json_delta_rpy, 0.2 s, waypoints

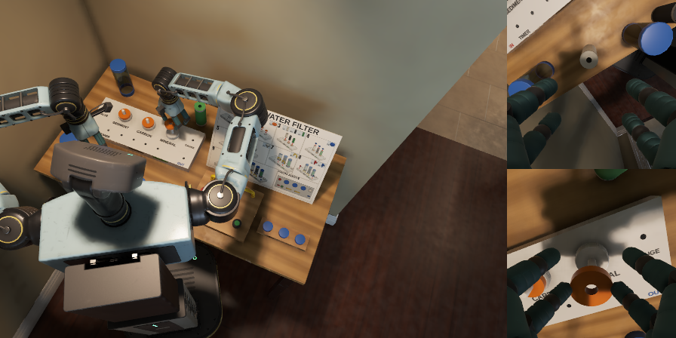R 510 -124 117, 0 0 -100, -77 -64 0, 54, tips 19 -35 131, 19 35 131, -19 27 131, -19 -27 130. L 341 100 311, 0 0 -100, -90 -43 0, 60, tips 19 38 131, 19 -38 131, -19 -38 131, -19 38 131. Base. Camera -250 -197 1322, 40 -14 -91, -16 -98 8

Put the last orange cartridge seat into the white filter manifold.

{"right": {"position": {"x": -1.1, "y": 0.6, "z": -18.6}, "rotation": {"roll": 0.0, "pitch": -0.3, "yaw": 0.3}, "grip": 0.48, "thumb": {"thumb_x": 0.0, "thumb_y": -0.1, "thumb_z": 0.0}, "index": {"index_x": 0.0, "index_y": 0.3, "index_z": -0.5}, "middle": {"middle_x": 0.0, "middle_y": -7.0, "middle_z": -2.0}, "ring": {"ring_x": 0.0, "ring_y": 7.6, "ring_z": -1.6}}, "left": {"rotation": {"roll": 0.1, "pitch": 0.1, "yaw": 0.6}, "thumb": {"thumb_x": 0.0, "thumb_y": 0.7, "thumb_z": 0.0}, "index": {"index_x": 0.0, "index_y": -0.3, "index_z": 0.0}, "middle": {"middle_x": 0.0, "middle_y": -0.6, "middle_z": 0.0}, "ring": {"ring_x": 0.0, "ring_y": -1.0, "ring_z": -0.9}}, "base": {"forward": 0.0, "left": -0.1, "turn_left": 0.0}}
